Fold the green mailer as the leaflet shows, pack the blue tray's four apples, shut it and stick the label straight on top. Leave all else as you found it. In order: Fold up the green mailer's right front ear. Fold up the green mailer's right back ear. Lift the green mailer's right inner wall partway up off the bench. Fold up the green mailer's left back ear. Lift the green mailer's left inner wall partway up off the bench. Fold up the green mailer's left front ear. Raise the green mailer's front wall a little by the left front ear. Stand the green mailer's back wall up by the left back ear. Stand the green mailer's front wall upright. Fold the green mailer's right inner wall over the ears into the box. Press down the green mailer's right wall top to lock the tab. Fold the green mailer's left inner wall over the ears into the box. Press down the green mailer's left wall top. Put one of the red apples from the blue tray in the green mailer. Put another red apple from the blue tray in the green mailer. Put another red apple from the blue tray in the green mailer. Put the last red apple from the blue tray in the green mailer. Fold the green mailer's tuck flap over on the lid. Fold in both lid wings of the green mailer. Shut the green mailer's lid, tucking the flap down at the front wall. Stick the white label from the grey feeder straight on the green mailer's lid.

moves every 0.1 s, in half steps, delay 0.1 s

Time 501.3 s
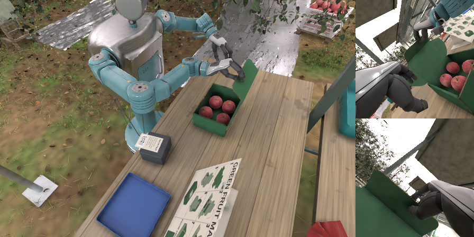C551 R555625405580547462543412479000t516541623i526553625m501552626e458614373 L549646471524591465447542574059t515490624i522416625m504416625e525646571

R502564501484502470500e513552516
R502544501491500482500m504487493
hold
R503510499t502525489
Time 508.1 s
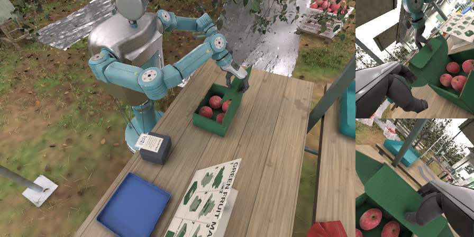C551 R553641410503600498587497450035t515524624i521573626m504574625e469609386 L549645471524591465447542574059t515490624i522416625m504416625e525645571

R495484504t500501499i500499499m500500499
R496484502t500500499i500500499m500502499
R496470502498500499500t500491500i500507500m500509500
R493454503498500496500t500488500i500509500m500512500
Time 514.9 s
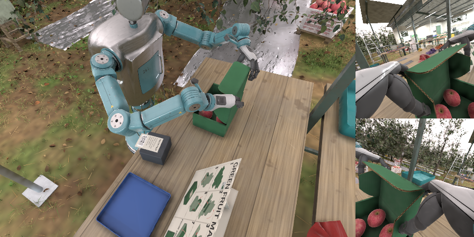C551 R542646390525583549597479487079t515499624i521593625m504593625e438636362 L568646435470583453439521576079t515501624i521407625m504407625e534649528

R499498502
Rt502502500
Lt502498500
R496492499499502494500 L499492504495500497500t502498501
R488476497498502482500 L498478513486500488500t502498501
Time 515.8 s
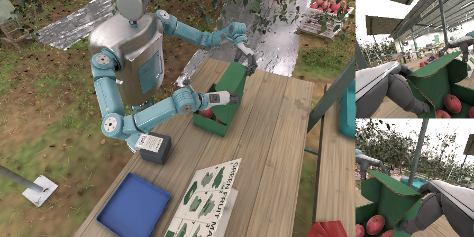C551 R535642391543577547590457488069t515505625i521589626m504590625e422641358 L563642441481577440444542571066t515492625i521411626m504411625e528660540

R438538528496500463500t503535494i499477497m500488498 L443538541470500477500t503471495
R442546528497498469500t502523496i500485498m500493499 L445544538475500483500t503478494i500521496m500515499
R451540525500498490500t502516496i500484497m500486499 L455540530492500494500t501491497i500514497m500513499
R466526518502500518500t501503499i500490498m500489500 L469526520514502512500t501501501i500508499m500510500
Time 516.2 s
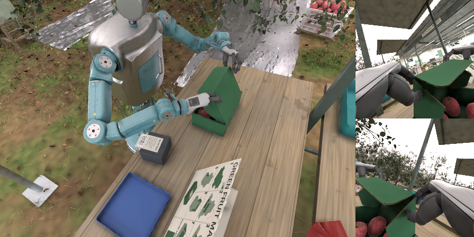C551 R522650397560566545577437490025t515535622i521571624m504578624e406648359 L552650449492566426451562561020t515463621i521431624m504425624e515671554

R479512513506500538500t501499500i500494499m500493500 L479514513529502525500t501502501i500501500m500499500
R484510509507500546500t501486503i500507501m500507501 L486510510537500530500t501501500i500495501m500492500
R487508508508500549500t502485503m500506501 L487508505537498530500t501497499i500496501m500494500
R489506509506502548500t502479503i500515502m500511502 L488504504537498530500t502498499m500496500
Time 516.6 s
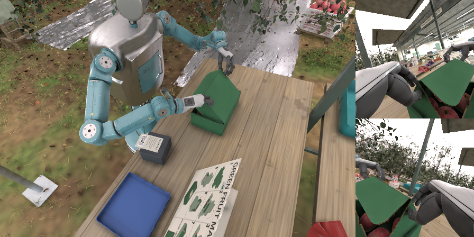C551 R517653399542577548590459487026t513530623i521569624m504573624e409644357 L547653452480578440443540572021t513465621i521432625m504426624e521665554

R493504510507504546500t501489501i500506501m500502501 L487504501537496530500t502498500
R493504510507506546500t500490500i501508500m500506500 L487504498537496530500t502500500i500500499
R495502507506504538500t500490500i500509500m500510500 L489504498529498522500t502506501i500494500m500494501
R497502505t500486500i500514500m500517499 L494500498515498510500t503521503i500484500m500487501
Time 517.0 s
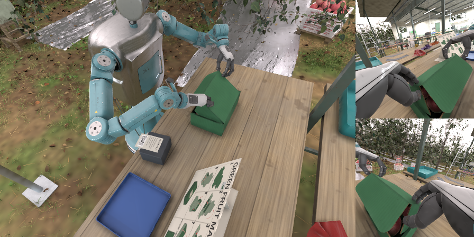C551 R515654401519584551598487484050t515515624i521579626m504580626e417641357 L544654453465584458436512576022t513464621i521431625m504424624e527659548

Rt500484500i500516500m500522499 L498500499505500503500t503534502i500481500m500479501
Rt500488500m500513499 Lt502537501i500481500m500475499
Rm500503500 Lt500524500i500485500m500475498
Lt499510500i500489500m500490500
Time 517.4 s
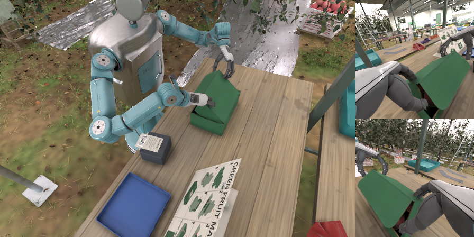C551 R514654402512585551598496483088t515497624i521597626m504602625e419640357 L544654453461585464436503576080t516499624i521408625m504399625e529657546

Rm500496501 Li500495500m500502501
R499496502501506503500 L494498501502492501500i500499500m500509501
R495492504501518506500m500496501 L487492501502478504500i500501500m500508500
R492490509503526507500m500496500 L483488500504470505500m500506500
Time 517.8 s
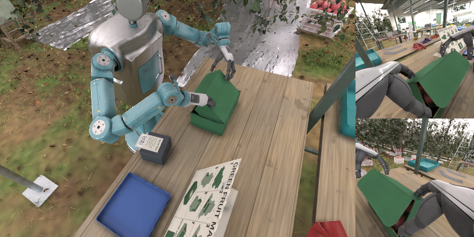C551 R514654402513585551598497480088t515496624i521598625m504600625e420639357 L543654453462585463433502574090t515505624i521401625m504397625e529657546

R494492513502530504500 L482490498503468502500
R499496516500530500500m500496500 L483496493500466500500
R504500519498530496500 L485500487499466497500
R504504515496524492500t500501500i500499500m500499500 L489504488496474492500t500497501i500503501m500502501
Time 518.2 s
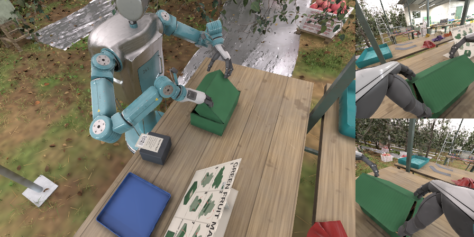C551 R513652404521585549592499462088t515496624i521598625m504599625e420639357 L540652453470585456419501558088t515504624i521402625m504401625e529657545

R503510507491512484500t500505501i500497501m500498500 L496506492490488483500t500492501i500505501m500503501
R502514501489504478500t500507501i500496501 L498512499486496478500t500492501i500505501m500503500
R500516500488500475500i500496501e470516501 L500516500485500475500
R499516502488500475500m500498500 L498518499487500477500t500496500i500503500m500502500
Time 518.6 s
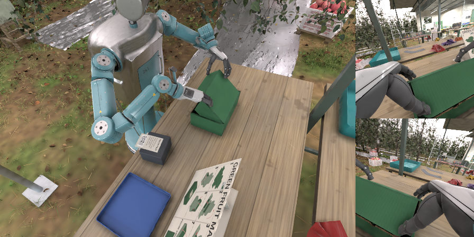C551 R515654405537584540586484452081t515500625i521595626m504597625e418643358 L539654451486584447413515547077t515498625i521407626m504404625e525662548

R499518502485500475500i500498500m500497500 L499516502487500477500m500502500
R500518500485500475500 L499516502487500477500i500502500
R500516500485500475500 L500516500486500474500t500498500i500502500m500503500
R501516498487500477500t499502500i500499500 L501516498486500474500t500498500
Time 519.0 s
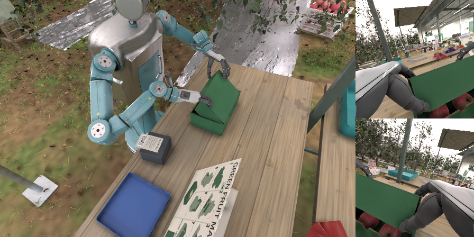C551 R515657405550580533583467455077t515502625i521592626m504595625e413647358 L540657450498580440417532545072t515495625i521409626m505405625e520666552

R503516499487500477500 L501516498487500477500t500498500i500502500m500503500
R503512499489500480500 L501512498490500483500t500497500i500502500
Ri500499500m500498501 L500506500494500491500i500503500m500502500
Rt500502500m500499500 Lm500502500
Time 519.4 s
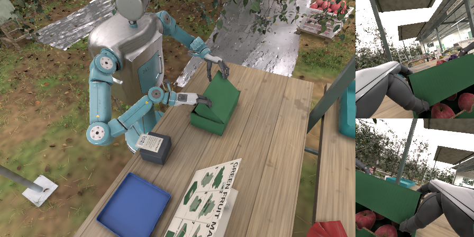C551 R516660405563574526576450458075t515503625i521592626m504594625e408653361 L540659450511574433424550542069t516493625i521410626m505407625e513671557

Lt499498500i500503500m500503500
hold
Rt500502500i500499500m500499500 Lt499497500i500504500m500503500
R500500500 Lt500496500m500503500
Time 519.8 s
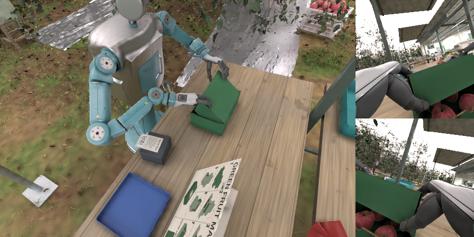C551 R516660405563573525575449459074t515504625i521591626m504594625e408653361 L540659450512573433424551541067t515492625i521412626m505408625e513672557

Rt500502500 Lt500495500i500505500m500504500
Ri500499500m500499500 L500502500t500494500i500506500m500505500
Rt500502500 Lt500493499i500507500m500505500
Rt500503500i500498500m500498500 Lm500505500
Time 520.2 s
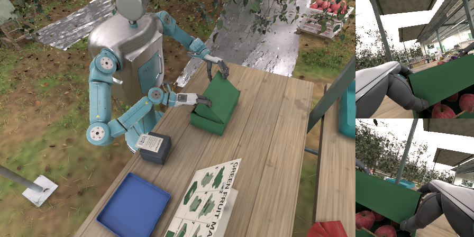C551 R516660405563573525575449459071t515506625i521590626m504593625e408653361 L540659450512573433424551541062t516489625i521414626m505410625e513672557

Rt500504500i500497500 Lt500493499i499507500m500506500
Rt500496499i500503499m500498500 Lt500493499i499509499m500508499
Rt500499499i500500499m500495500
Rt500500499i500499499 Lt500493499i500508499m500507499
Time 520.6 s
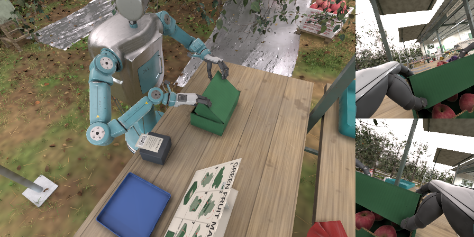C551 R516660405563573525575449459067t515508625i521588626m504591625e408653361 L540660450512573433424551541055t516485624i521417626m505413625e513672557

Rt500503500i500497500m500495500 Lm500507500
Rt500501500i500499500m500499500 Lt499496500i500505500m500506500
Rt500510500i500493500m500496500 Lt499499500i500503500m500504500
Rt500501500i500498500m500498500 L500500500t499500500i500501500
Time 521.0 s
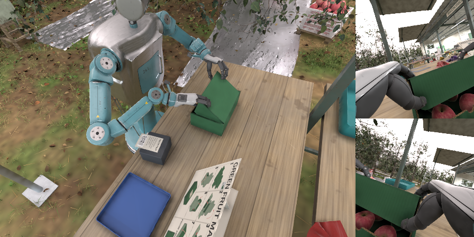C551 R516660405563573525575449459064t515508625i521587626m504586625e408653361 L540660450512573433424551541049t516483624i521421625m505417625e513672557

Rt500505500i500496500m500497500 Lt499501500m500502500
Rt500497500i500501500m500499500 Lt499502500i501500500
R497498501 L499500502
hold
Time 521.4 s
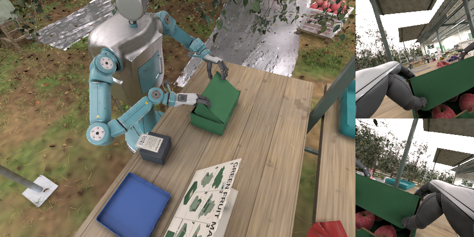C551 R516660405563573525575449459058t515511625i521584625m504585625e408653361 L540659450512573433424551541051t515485624i521420625m505417626e513672557

L500500500i499500500
Rm499499500
hold
hold
R496514502495500489500 L496514502493500488500t500501500
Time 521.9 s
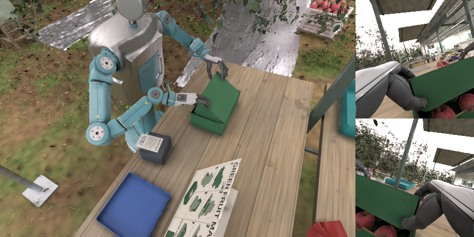C551 R515659405563573525575449459060t515510625i521584625m504585625e408653361 L540659450512573433424551541052t515486624i521420625m505417626e513672557

R489526505490500479500 L491526506489500478500
R485534507487500477500 L485534507489500478500
R487530508490500483500 L488530507491500484500
R491518506501500503500 L489520505502500501500t499499500
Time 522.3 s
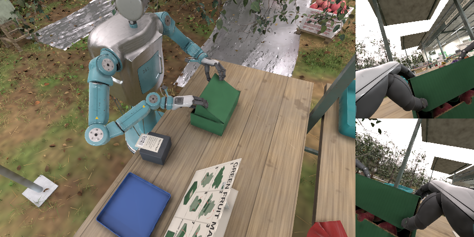C551 R513665406573565520567436463060t515510625i521584625m504585626e401661366 L538665451521566428432563537054t516488624i521420625m505417626e503677562

R492506504513500521500 L492506504511500520500
R495500504517500528500m501498499 L493500503515500527500
R495500504517500531500t500497500i500502500m501501499 L493500503517500531500t500499500m500501500
R495500504516500533500 L493502503517500531500
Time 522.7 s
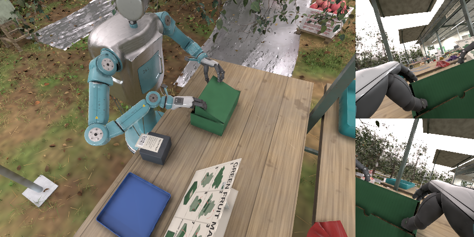C551 R512666407561574527577452457061t515509625i521585625m504585625e404656362 L536666452510575434423547542054t515487624i521420625m505416626e508674560

R493502503516500533500i500502500 L495502504517500531500t500501500i500499500m500499500e542474480
R494504501517500531500e526468484 L496504502517500531500t500502500i500498500
R496506502517500531500m500500501 L497506501517500531500t500504500i500497500m500499500
R497510501517500531500 L497510501517502531500t500504500i500497500m500499500
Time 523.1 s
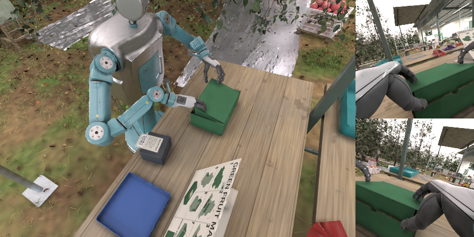C551 R510667408543582537585477453066t515507625i521587625m505588625e410650359 L535667453492582444415523546058t515489624i521418625m505413626e516669556

R499518502517500531500 L497516501517502531500t500505500i500496500m500497500
R499524502517500531500m499498500 L500524500517500531500
R500526500516500530500m499497500 L503524499517500528500i500496500m500499500
R500518500511500520500 L502514501510500517500i500498500m499501500
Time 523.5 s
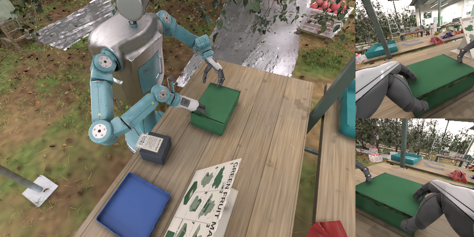C551 R509670408527585546587499452066t515507625i521587625m504589625e414648359 L534671453475585453412501548065t515493624i521415625m505411626e519667552

Rm499497500 L500504500m499502500
hold
Rm499497500 Lm499503499
hold
R500486500497498501500t500505500i500495500m500494500 L502484501500502500500t500494500i500505500m500505500
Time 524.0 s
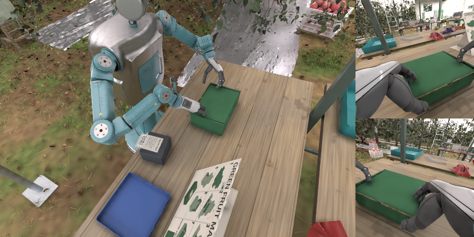C551 R509671408522585548587505452066t515507625i521587625m504588625e416647359 L534672454471585456413495548066t515494624i521413625m504412625e521667550

R502452497496494499500t500510500i500489500m500489500 L504448501502506497500t500488500i500511500m500510500
R507430490491486496500t500511500i500488500m500488500 L513432499502512489500t500488500i500512500m500512500
R510442485483480496500t500510500i500488500m500488500 L516444499505520482500t500489500i500512500m500512500
R511462483480476494500t500510500i500495500m500495500 L520462499507524478500t500491500i500505500m500507500
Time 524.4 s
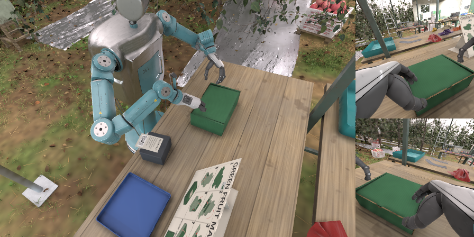C551 R510663407521586546590502456049t515514625i521577626m504578625e418644358 L535663454472586458415498552047t515484624i521423626m504421625e525663548

R512472482478476493500t500503500i500495500m500495500 L522470500507524478500t500498500i500505500m500505500
R511476481478476493500t500503500m500497500 L522476500505524479500t500498500m500503500
R512478482477476494500t500502499m500499500e506474495 L522478500505524479500m500501500
R511478483477474494500t500510497i500493498m500497499e506476495 L522480500506524477500t501491498i500506498m500503499
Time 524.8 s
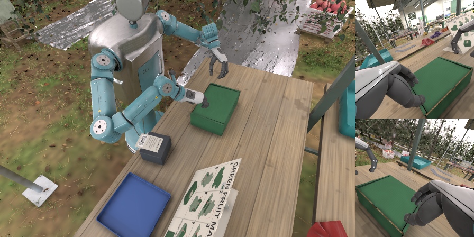C551 R512656403517592534596491475034t515522625i521570626m504570625e421638356 L540656454480592467427508568033t515478624i521430626m504430625e530655546

R511478481478474493500t500502500i500498500m500499500 L520478499506524477500t500499500i500501500m500501500
R511480481478476493500t500508499i500495499m500497500 L520480499507524478500t500492499i500506499m500503500
R512478482478476493500t500497501i500503501m500500501 L522480500507524478500t499503501i500497501m500499501
R509484487483480496500 L516484501504520483500
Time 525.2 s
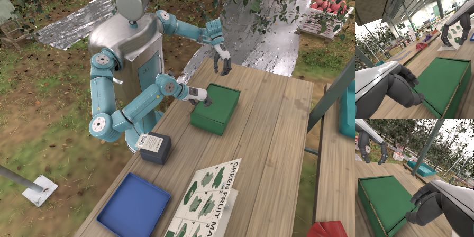C551 R514652398517596522599484495024t515528624i521565625m504568625e422634356 L545652454490596475442515580024t515472624i521434625m504432625e533650546

Rm500501500 Lt500504501m500499500
Ri500502500
L500500500500500500500
hold
R495498497497494498500t500501500i500498500m500498500 L501500498501502498500
